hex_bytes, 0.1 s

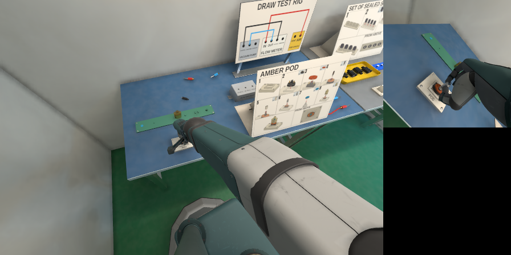R -40 573 273, 4 100 -7, -43 8 90, 2, tips 17 33 107, 18 57 108, 7 44 68. Base. Head 64 60. Camera 625, 0 87 49, 100 0 0

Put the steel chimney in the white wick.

80280681C7DB80A81FFFF800800800800800800800800800800800800800800
